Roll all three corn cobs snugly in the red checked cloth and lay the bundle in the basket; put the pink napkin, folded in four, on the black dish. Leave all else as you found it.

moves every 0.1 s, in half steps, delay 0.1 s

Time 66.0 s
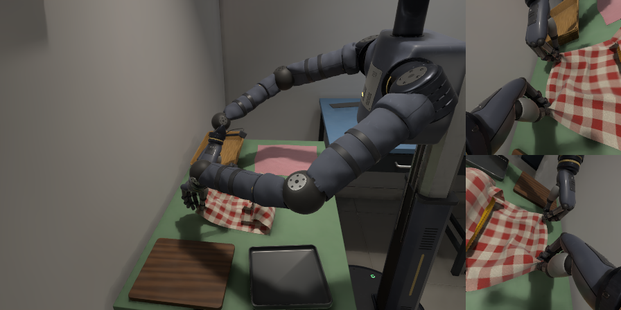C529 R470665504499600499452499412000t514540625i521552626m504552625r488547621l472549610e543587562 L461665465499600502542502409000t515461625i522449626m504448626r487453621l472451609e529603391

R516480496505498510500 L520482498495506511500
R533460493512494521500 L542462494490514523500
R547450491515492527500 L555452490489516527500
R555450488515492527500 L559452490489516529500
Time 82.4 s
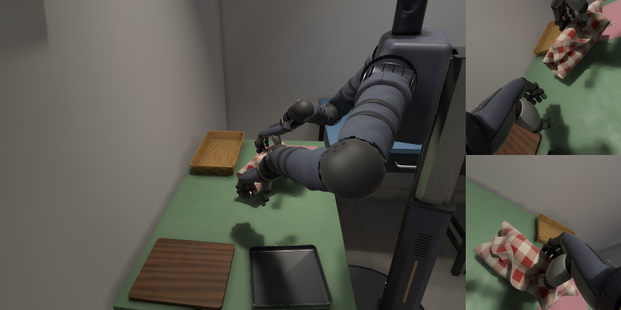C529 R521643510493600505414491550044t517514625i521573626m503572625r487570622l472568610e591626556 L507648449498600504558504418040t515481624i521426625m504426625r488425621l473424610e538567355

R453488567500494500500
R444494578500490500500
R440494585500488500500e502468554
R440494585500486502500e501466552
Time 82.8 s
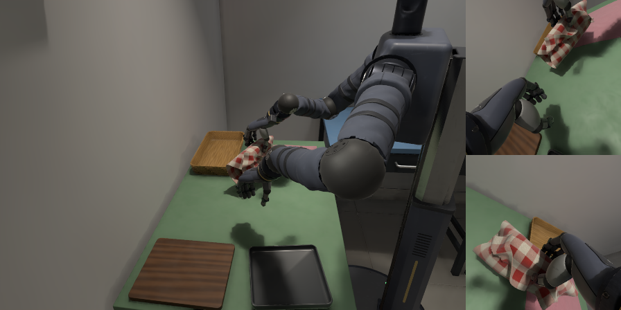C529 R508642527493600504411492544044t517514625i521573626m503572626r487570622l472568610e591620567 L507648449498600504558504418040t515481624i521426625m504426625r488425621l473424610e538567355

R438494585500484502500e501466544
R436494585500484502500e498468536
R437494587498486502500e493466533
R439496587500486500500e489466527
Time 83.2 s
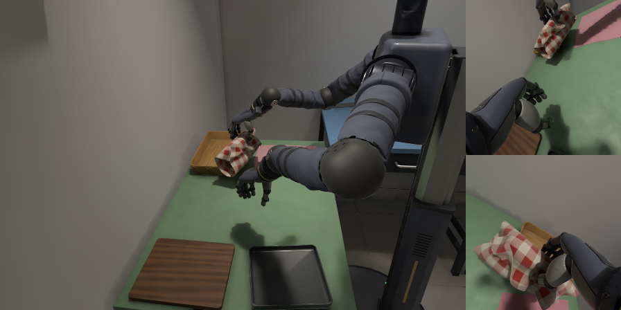C529 R495642543492600503407492535044t517514625i521573626m503572626r487570622l472568610e591614573 L507648449498600504558504418040t515481624i521426625m504426625r488425621l473424610e538567355

R439494587500486502500e482466520
R438494585500486502500e477464514
R438496583500486502500e473464509
R442502576500486502500e468468501
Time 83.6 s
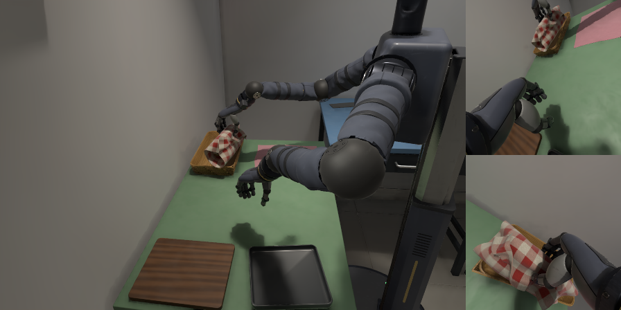C529 R481642562492600502403492524044t517514625i521573626m503572626r487570622l472568610e587607578 L507648449498600504558504418040t515481624i521426625m504426625r488425621l473424610e538567355

R458520559500490502500e475480495
R473536535500494502500
R490548515
R498554502
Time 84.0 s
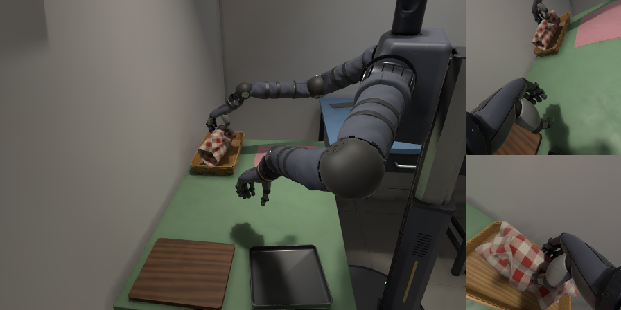C529 R473650574492600501402492518044t517514625i521573626m503572626r487570622l472568610e581603576 L507648449498600504558504418040t515481624i521426625m504426625r488425621l473424610e538567355

R502550498
R502540498
R502530498
R502524498
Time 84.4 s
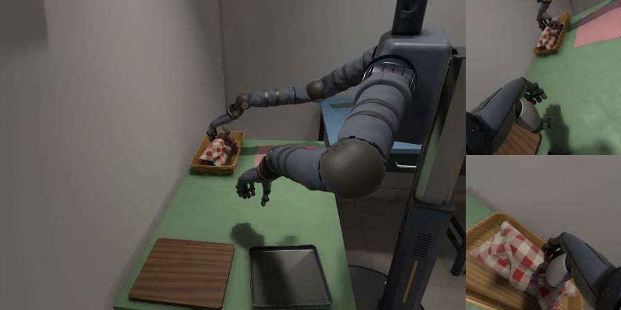C529 R473659574491600502402491518044t517514625i521573626m503572626r487570622l472568610e581606572 L507648449498600504558504418040t515481624i521426625m504426625r488425621l473424610e538567355

R504516500
Rm501493498
hold
hold
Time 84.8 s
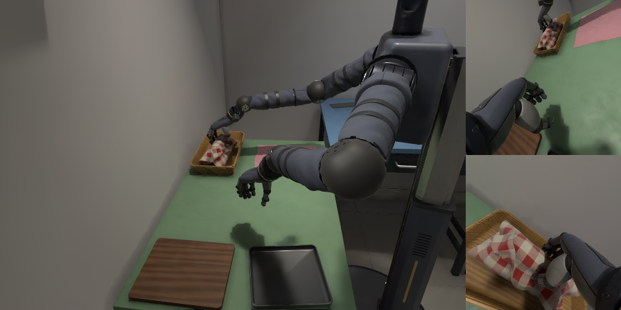C529 R473661574491600502402491518044t517514625i521573626m504573626r487571622l472568610e581606572 L507648449498600504558504418040t515481624i521426625m504426625r488425621l473424610e538567355

hold
hold
hold
R500502500
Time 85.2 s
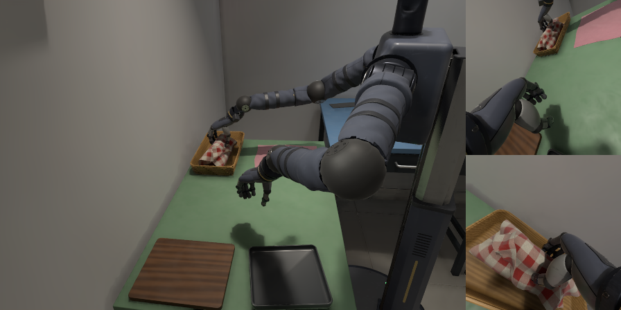C529 R473661574491600502402491518044t517514625i521573626m504573626r487571622l472569610e581606572 L508648449498600504558504418040t515481624i521426625m504426625r488425621l473424610e538567355

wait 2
R500506500t500524495i500488497m500493498r500496499 Lt500504500i500496500m500496500r500496500l500495500
Rt499516498i500494499m500499499r500501499l500505500
Rt498503500i500505500m500507500r500509499l500514500
Rt498495500i500510500m500510500r500511499l500516500
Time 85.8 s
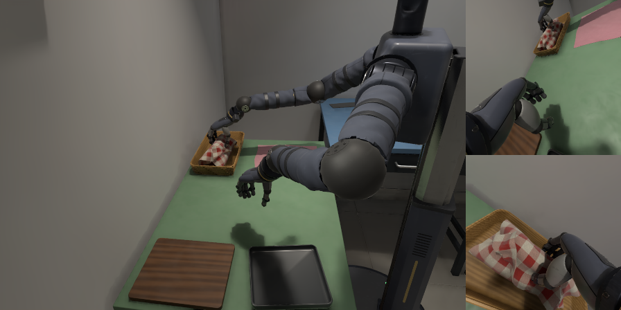C529 R473661574491600502402491518044t517514625i521574625m504574626r487572622l472570610e580606572 L508648449498600504558504418046t515483624i521423625m504423625r488422621l473420610e538567355

Rt499493500i500510500m501510500r500512500l501512499
Rt499493500m500506500r500507500
Rt500497500i500502500m500502500
Rl500501500
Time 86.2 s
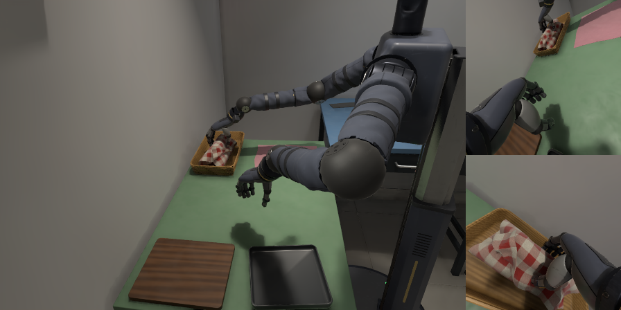C529 R473662574491600502402491518060t515509625i521585626m504584625r487585622l473586609e580607572 L508648449498600504558504418048t515485624i521422625m504422625r488421621l473419610e538567355

Rt500501500
R500498500
R500490500 L503500506500498500500
R500466502 L510502523500494500500
R508442503 L523506548500488500500
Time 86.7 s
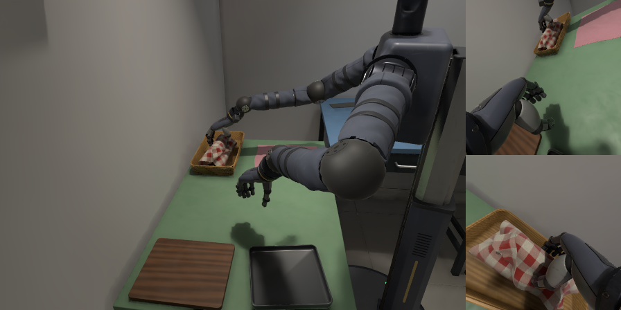C529 R473661573491600502402491518060t515509625i521585626m504585625r487585622l473587609e581606572 L508648449498600504558504419048t515485624i521422625m504422625r488421621l473419610e538568355

R533436507500498498500 L536508575500480500500
R562448512 L544510596498474498500
R590478519498500496500e580506558 L549510604498472498500
R609506523498500496500e596508556 L549508606498474500500
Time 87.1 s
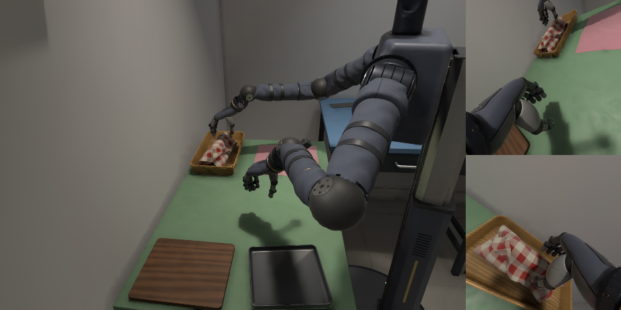C529 R480649575492600502402491517060t515509625i521585626m504585625r487585622l473587609e587605579 L514650464498600503569503428048t515485624i521422625m504422625r488421621l473419610e536593365

R615516524500498496500 L549510606498474500500
R617516524498498496500 L549510606498474500500e517612647
R617516522497498494500 L549512604500474500500e523588648
R615516522 L549510604500474500500e531568646
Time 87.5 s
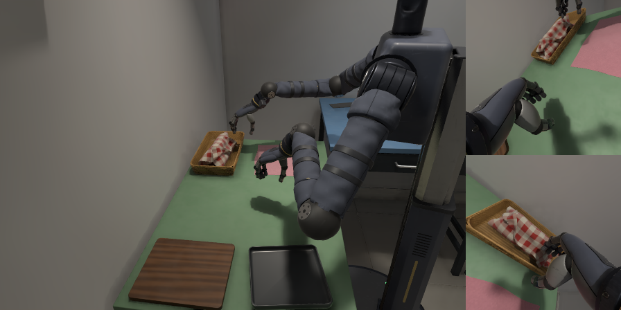C529 R504651580493600501402493517060t515509625i521585626m504585625r487585622l473587609e610607591 L525652487498600502582502443048t515485624i521422625m504422625r488421621l473419610e538623394

R615514522500500496500 L549510604498474498500e537550645
R617514522498498496500 L549510604498474498500e543534640
R615516522497498494500 L549512604500474500500e548522632
R611518523 L549514602500474500500e551510621
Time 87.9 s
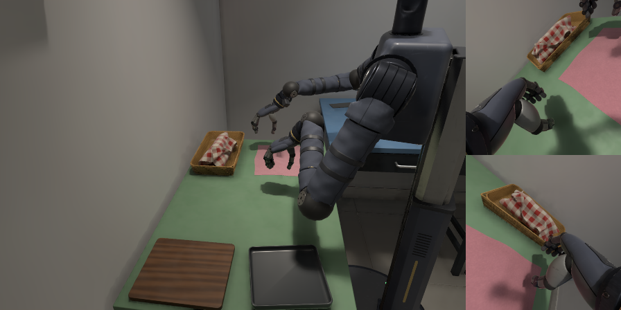C529 R529653585496600501401496516060t515509625i521585626m504585625r487585622l473587609e634601598 L535654510499600500592501461048t515485624i521422625m504422625r488421621l473419610e546635425

R603528520500498496500 L544524592500474498500e543498608
R584536515500498496500 L536534575500476498500e519486585
R547544507 L518542542500482500500e497486547
R516542502 L503540514502488500500e490490515
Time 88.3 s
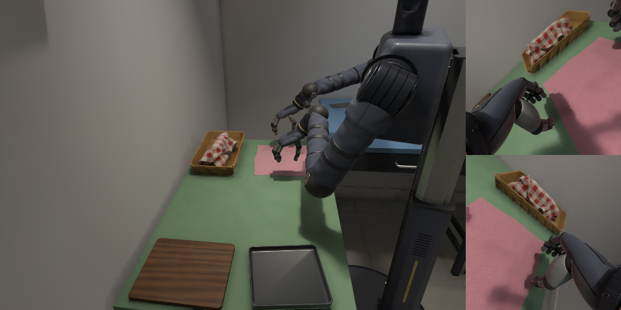C529 R551659590499600501401498515060t515509625i521585626m504585625r487585622l473587609e652590600 L545660530499600500598500480048t515485624i521422625m504422625r488421621l473419610e554635449

R502524500 L498524500e492496501
R498506498500500498500 L500506498
R500500498
hold
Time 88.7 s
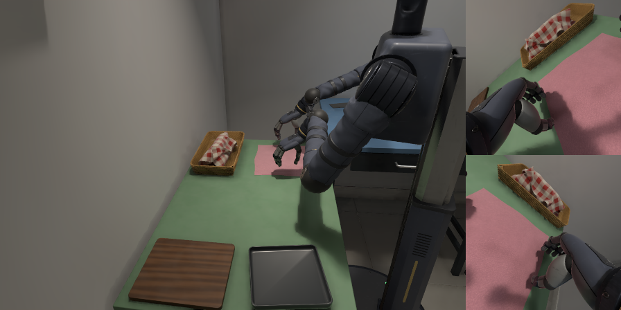C529 R553665590500600500401500515060t515509625i521585626m504585625r487585622l473587609e653591600 L545665532499600500599501486048t515485624i521422625m504422625r488421621l473419610e552633451

hold
R504520500i500499500m500498500r500498500l500498500 L504520500e494498501
R508540499t500504500i500496500m500495500r500495500l500495500 L510540499498502500500e486496499
R508546499m500495500 L508546499e482494500
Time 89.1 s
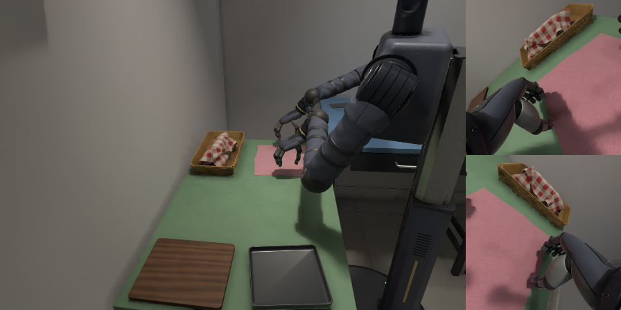C529 R554667590500600500401500515060t515509625i521584626m504584625r487585622l473586609e653592599 L546667532500600500599501485048t515485624i521422625m504422625r488421621l473419610e552633451

R504540502500502500500i500495500m500496500r500495500l499497500 L502540500e480492500
R500532500t500499500i500499500m500499500 L500532500e482492502
R500522498500500500500t500505499i500497499m500498499 L500522500e488494501
R500512498t500502500i500499500m500499500 L500510500e494496501
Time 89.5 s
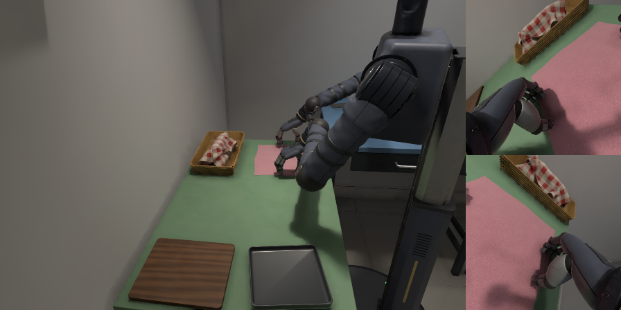C529 R555676590500600500401500515052t515512625i521580626m504579625r487579622l472581609e652597597 L547676532499600499599501484048t515485624i521422625m504422625r488421621l473419610e547631451

Rt501507500i500496500m500498500r500495500l500494500 L500506498
Rt501514499i500493500m500496500r500494500l500493500
Rt502518497i500491499m500494499
Rt501512498r500495500l500496500
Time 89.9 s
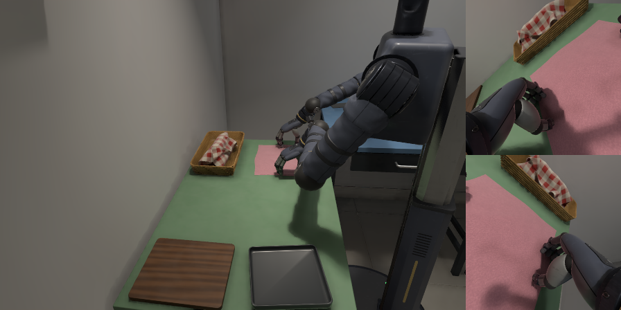C529 R555676590500600500401500515045t515516624i521575625m504577625r487575622l472577609e652597597 L547676532499600500599501484048t515485624i521422625m504422625r488421621l473419610e547631451

Rt500504500m500495500r500494500l500495500
Rt500498501i500498500r500494500l500494500 Lt501499501m500499501
Rt500496501 Li500499501
Rm500498501r500497500l500496500
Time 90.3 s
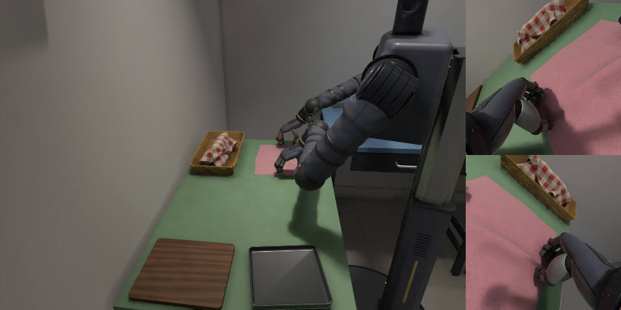C529 R554676590499600500401499515026t516529623i521569624m504570624r487568622l472570609e652597597 L547676532499600500599501484048t515485624i521422625m504422625r488421621l473419610e547631451

Rr500497500
Lt501496500i500504500m500503500r500503500l500501500
R506504499t500503500i500497500m500498500l500499500 L502506500t501494500i500506500m500505500r500505500l500503500
R510504499t500506499i500496500 L506506497m500505500e494496503
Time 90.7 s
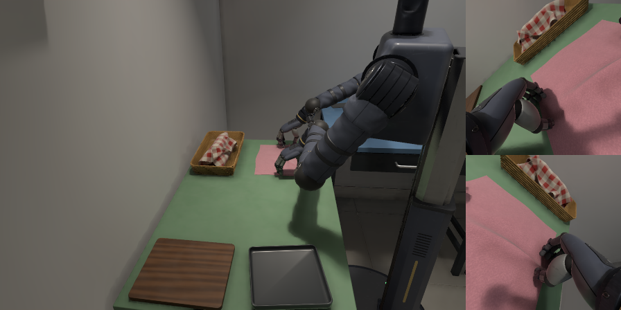C529 R555676590499600500401499515027t516526623i521569625m504568625r487564622l472567609e652597597 L547676532499600500599501484046t515484625i521423626m504423625r488422621l473420610e547631451

R510504499t500506499i500495500m500498500r500499500l500499500 L510506497t500494500i500507500m500505500r500505500l500503500e490494505
R510504499t500505500m500498500r500498500l500498500 L510506497t500494500i500507500m500505500r500505500l500503500e492496505
R510504499t500504500i500497500m500497500l500497500 L510506497t500495500i500507500m500505500r500505500l500503500e498498502
R510504499i500497500m500497500r500497500l500497500 L510508497t500495500i500507500m500505500r500505500l500503500e502500502
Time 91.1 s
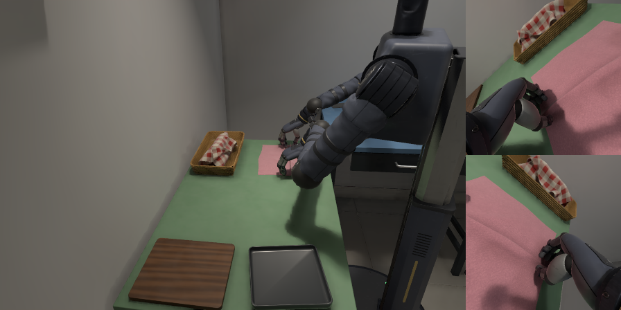C529 R556676590499600500401499515017t516533623i521564625m504565624r487563622l472565609e653596597 L548676532499600500599501485031t515477625i521431626m504430625r488429621l473424610e545630452

R510504499t500503499i500496499m500497500r500497500l500497500 L510508497t500494500i500507500m500505500r500505500l500503500
R510504501t500503499m500497500r500497500l500497500 L510508497t500495500i500507500m500505500r500505500l500504500
R510502501t500503499i500497499 L510508497t500495500i500507500m500505500r500505500
R510502499500500500500i500498500r500498500l500498500 L510508497t500495500i500507500m500505500r500505500l500504500
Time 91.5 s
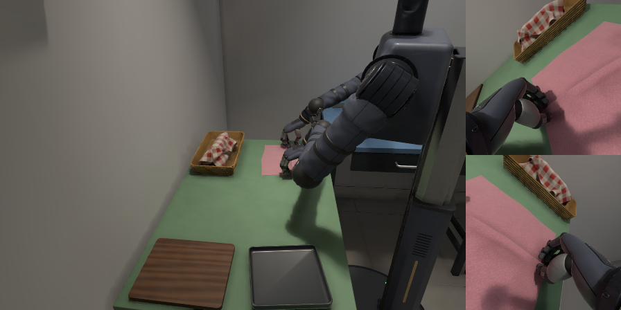C529 R558676590499600500401499515009t516536622i521560624m504561624r487559622l473561609e654595597 L550676532499600500599501485018t515471625i521439626m504436625r488435621l473428610e545630453

R510502499m500499500 L512508497t500495500i500507500m500505500r500505500l500505500
R510502499t500501500i500499500l500499500 L512508497t500494500i500508499m500505500r500505500
R506502499t500502500i500499500r500499500l500499500 L508508497t500494500i500508499m500505500r500505500l500506500
Lt500494500i500508498m500506500r500505500l500506500
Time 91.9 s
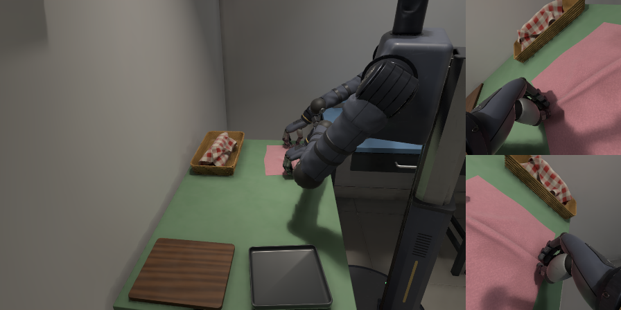C529 R560677589499600500401499515007t516537622i521558624m504560624r487558622l473560609e656594597 L552676532499600500599501485005t515464625i521447626m504442626r488441622l473433610e546630453

Ri500499500m500499500r500499500l500499500 L502506498t500494500m500506500r500505500l500506500
R500500500500500500500i500498500r500499500l500499500 Lt500493499m500506499r500505500l500506500
Rt500501500m500498500r500499500l500499500 L500506498500500500500t500491499m500502499r500505500l500506500
Rr500499500l500499500 Lr500505500l500506500
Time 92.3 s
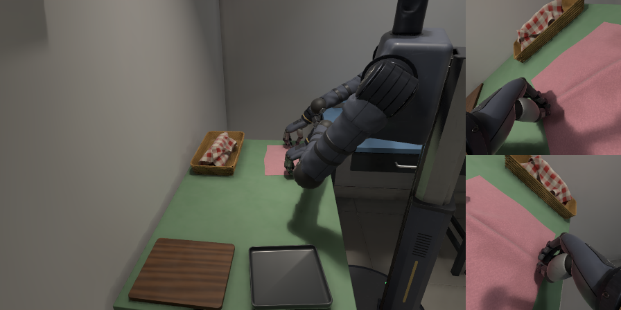C529 R560676589499600500401499515004t516539622i521557624m504559624r487557622l473559609e656594597 L552676532499600500599501484000t515462626i521451625m504446626r488447622l472441610e547631453

Rt500502500i500499500r500499500l500499500 Lt501493497m500503498r500505500l500509499
Ri500498500m500499500r500498500l500498500 Lt501489496i499505498m500506498
Lt501484495i499508497m501508498
Rt500502500m500498501 L500504498
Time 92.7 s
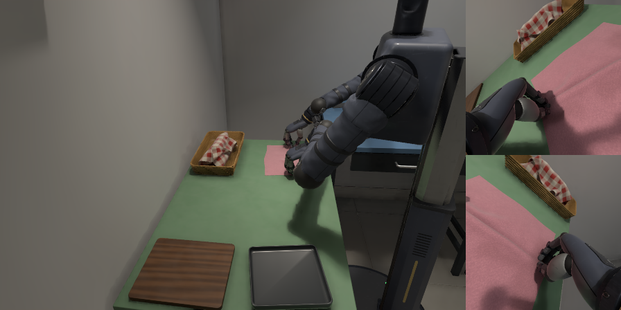C529 R561676589499600500401499515001t516540622i521556624m504558624r487555622l473557609e656594597 L552676532499600500599501484000t515460625i521451625m503446626r488453622l472450609e547631453

R500490500i500498500r500499500l500499500 L500496498
R500480500m500498500r500499500l500499500 L500484498
R500468500500500502500t500502499i500498499m500498499r500498500l500498500 L500468500
R500460500t500503499i500497499r500498500l500498500 L500460500
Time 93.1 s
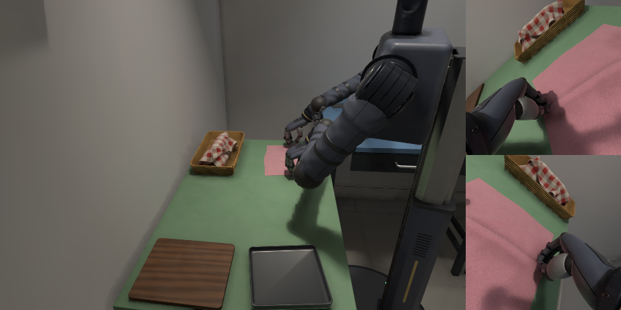C529 R561674589499600500401499515000t516541622i521554624m504556625r487554622l473556609e657592598 L552674531499600500599501485000t514458625i522451625m504450626r488453622l472451609e546631453

R500460500t499498502i500499501m500497501r500495500l500495500 L500462500e481486514
R498468500t499497503r500498500l500498500 L500468500e474478517
R498482500t499499502i500498501m500497501 L500480500t501499499i499499500m499500500r500496500l500496500e481484512
Rt500502501i500497500m500497500 L500494500
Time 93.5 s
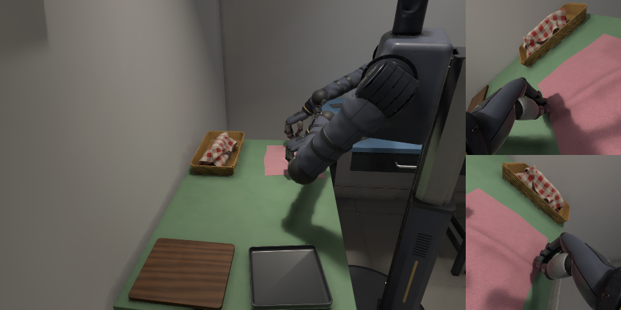C529 R560666590498600501401498515000t515539624i521553625m504553625r487550622l473552609e658587599 L552666532499600500599501484000t514458625i522451625m504450626r488453622l472451609e543628455

Rt500502500i500499500m500499500
Rt500507498i500496499m500498499 Lt502495498i500501499m500500499
Rt501511496i500494498m500497499 Lt502493498m501501499
Lt502492498
Lt502491497i500501499
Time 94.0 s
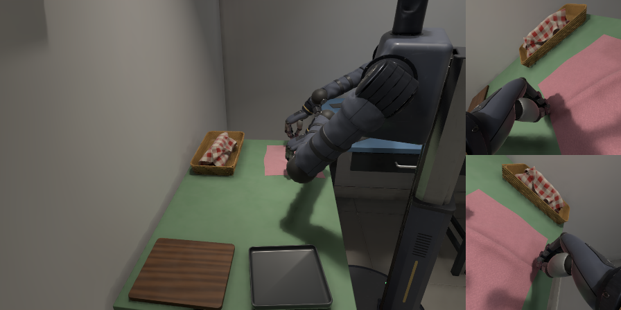C529 R560666589498600500401498515000t515543624i521552626m504550625r487550622l473552609e658587600 L552666532499600500599501484000t514460625i521451625m504450625r488449622l472447609e542627456

Lt502492498m500501500
hold
hold
Lt502494498i500500499
hold
hold
Lt502493498
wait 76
Lt502492498
hold
Lt502493498
hold
hold
hold
hold
hold
hold
hold
hold
hold
hold
hold
hold
hold
hold
hold
hold
hold
hold
hold
hold
hold
hold
hold
Lt502493498
hold
hold
hold
hold
hold
hold
hold
hold
hold
hold
hold
hold
hold
hold
hold
hold
hold
hold
hold
hold
hold
Li500501500
Rt501504498i499498499m500502500r500504500l499503500 Lt502497499i500495501m500497500r499497500l500497501
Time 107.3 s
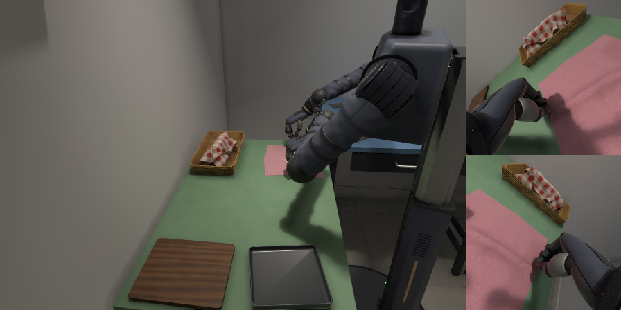C529 R560666589498600500401498515000t515543624i522552626m504550625r487550622l473552609e658587600 L552666532499600500599501484000t514459625i521450625m504450625r488449622l472447609e542627456

Rt500490500i500508500m500514502r500511501l496513501 Lt501509501i500488502m499486502r499489501l497487502
Rt500480501i501522500m499524501r500522501l499524501 Lt501522501i501479501m500478501r500478501l499477501
Rt500474501i501527501m500525500r500524500l501523500 Lt501523500i500479499m500476500r500476500l500481500
Ri499518500r500516499l502515499 Lt500518499i500485499m500485499r501484499l501488499
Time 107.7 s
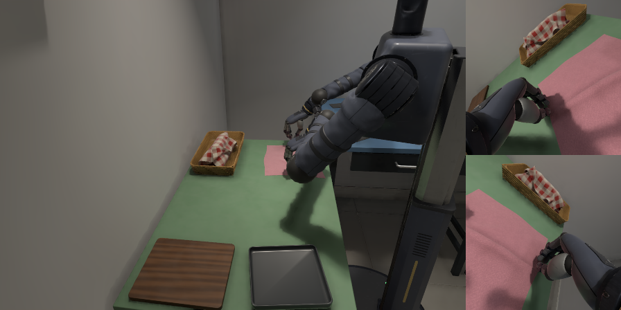C529 R560666589498600500401498515011t515535624i522560626m504562626r487562623l470565611e658587600 L552666532499600500599501484013t515467626i521439627m504438627r487438623l470434611e542627456

Rr500508499l501507499 Li499491499m500492499r500492499l502493499
Rt500496500i499501499 Ll501495499
hold
hold
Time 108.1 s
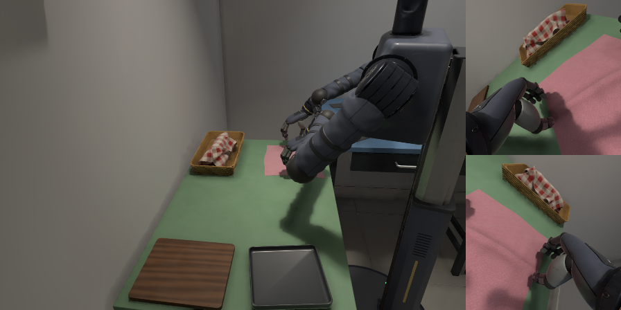C529 R560666589498600500401498515047t515516624i521578626m504578625r487578622l472581610e658587600 L552666532499600500599501484047t515484625i521423626m504422625r487422622l472420609e542627456

hold
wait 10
R502512500500500498500 L496512500
R506534497 L492534501500498500500
R504544498498500498500 L492544499
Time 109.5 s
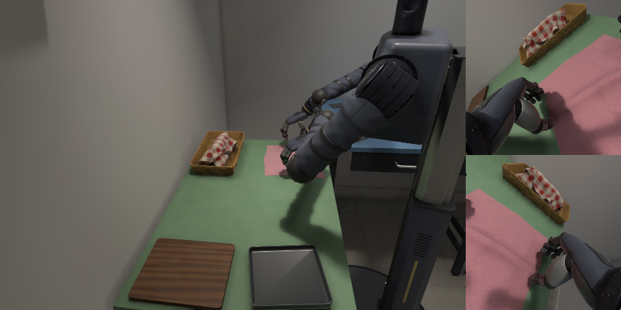C529 R561668589499600500401499515048t515515625i521578625m504578625r487579622l472581610e658589599 L552668532499600500599501485048t515484625i521422626m504422625r487421622l472419609e543628455

R502540500 L496540498
R500530500 L500532500
R500524498 L502524500
R500516500 L500514500
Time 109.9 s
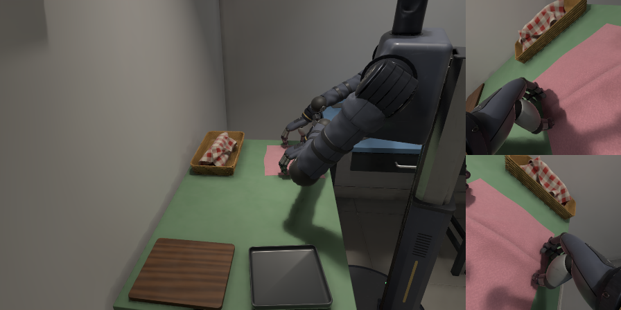C529 R561676589500600499401500515048t515515625i521578625m504578625r487579622l472581610e657593597 L551676532499600500599501485048t515484625i521422626m504422625r487421622l472419609e544629454

R502510500
hold
Li501500499
Rt501502500i500499500r500499500 Lt501498500i501502499m500501500r500501500l500502500
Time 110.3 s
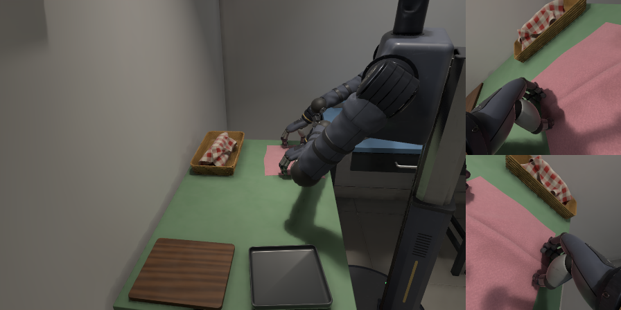C529 R561676589499600500401499515048t514515624i521578625m504578625r487579622l472581610e656593597 L551676532499600500599501485048t515484624i520422626m504422625r487421622l472419609e544629454

Rt501506500i500495500m500495500r500495500l500496500 Lt501494500i500505500m500505500r500505500l500506500
Lt501495500
R502508502i500495500r500495500 Li500504500m500505500r500505500l500506500
Rt501505500i500495500m500496500r500495500l500496500 Lt500495500i500505500m500505500r500505500l500506500
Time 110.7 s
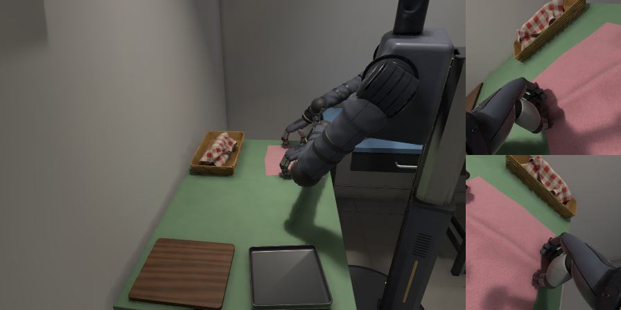C529 R561676589500600500401500515042t514517624i521574625m504574625r487574622l472578610e656593597 L551676532499600500599501485041t515482624i521426625m504426625r487426622l472425609e544629454

Rt501505500i500495500m500496500r500495500l500496500 Li500505500m500505500r500505500l500506500
Ri500495500m500496500r500495500l500496500 Li500504500m500505500r500505500l500505500
Rt500505500i500495500m500496500r500495500l500496500 Lt501494500i500505500m500505500r500505500l500505500
Rt500505500i500495500m500496500r500495500l500495500 Lt501494500i500505500m500505500r500505500l500505500
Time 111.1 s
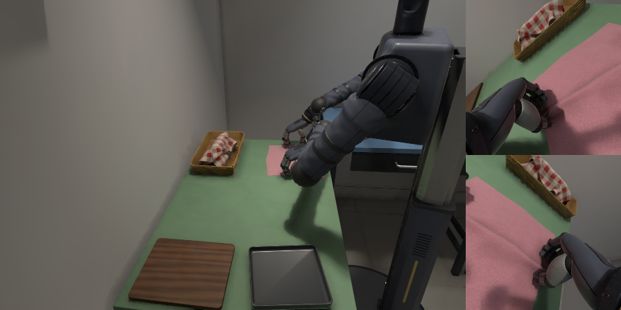C529 R561676589500600499401500515035t515519624i521568625m504569625r487568622l472573610e656593597 L551676532500600500599501485034t514481625i521431625m504432625r487432622l472431609e544629454

Rt500506500i500495500m500496500r500495500l500495500 Lt501493500i500505500m500505500r500505500l501505500
Rt501506500i500495500m500496500r500494500l500495500 Lt501493500i500505500m500505500r500505500l501505500
Rt501507500i500495500m500496501r500494500l500494500 Lt501492499i500505500m500505500r500505500l500505500
Rt501507500i500495500m500496501r500494500l500494500 Lt501492499i500505500m500505500r500505500l500505500
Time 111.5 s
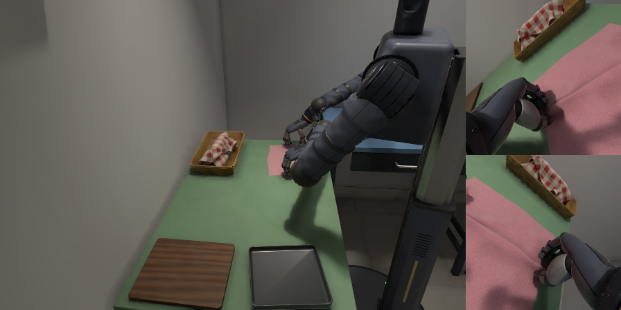C529 R561676589500600499401500515026t514522625i521562626m504564625r487561622l472567610e656593597 L551676532500600500599500485025t514477625i521437625m504438625r487438622l473438609e544629454

Rt500507500i500494500m500495500r500494500l500494500 Lt501492499i500505500m500505500r500506500l500505500
Rt500508500i500494500m500494500r500494500l500494500 Lt500494500i500505500m500505500r500506500l500505500
Rt500508500i500494500m500494500r500494500l500494500 L500508498498500502500t500495500i500505500m500505500r500506500l500505500
R502508502500500502500t500508500i500494500m500494500r500494500l500494500 L500506500t500495500i500505500m500505500r500506500l500505500
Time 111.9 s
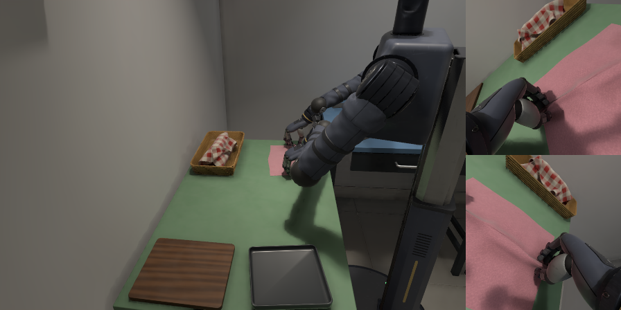C529 R561676589500600499401500515014t514528625i521555626m504558626r487554622l472559610e656593598 L551676532499600501599501485011t515470624i521444625m504444625r487445622l472444609e544629453

Rt501509499i500494499m500494499r500494500l500494500 Lt500495500i500505500m500505500r500506500l500505500
Rt501509499i500493498m500494499l500494500 Lt500494500i500506500m500505500r500505500l500505500
Rt500504499m500494500l500494499 Lt500493500i500506499m500506500
R500508500i500498499m500495500 Lt500492499i500506498
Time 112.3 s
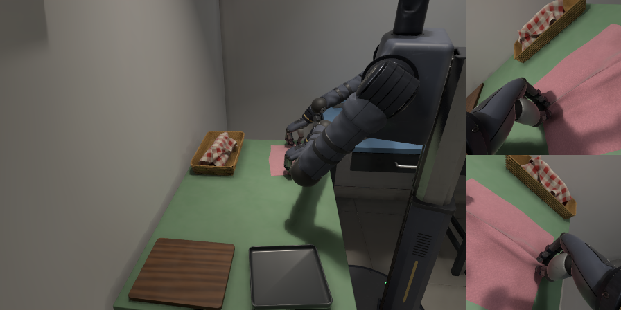C529 R561676589499600500401499515005t514532626i521552626m504552626r487548622l472552610e657593597 L551676532498600500599502485003t515467625i521448626m504449626r487452622l472450609e544629454

Rt501508498i500497499m501499499 L498508498t500495499i500504499m500501499
Rt501514497i499495498m501499498 Lt500489497i499507498m500502498
R500502502t502518495i499492497m501498498 L498500498t501485496i499509497m501504498
R500490502 L498490498t501485495
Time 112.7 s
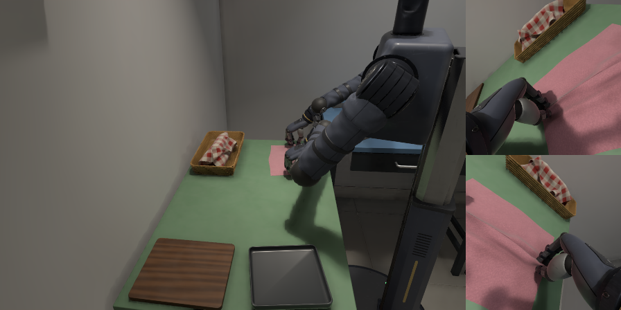C529 R561676589499600500401499515003t514533625i521551626m504552626r487547622l472549609e657593597 L551676532498600500599502485000t515465625i521450626m504451625r487453622l472451609e544629454

R500474502t502514496 L498476500e488492505
R500462500 L500460500i499508497
R500458500 L502458500
R500464498 L500464500
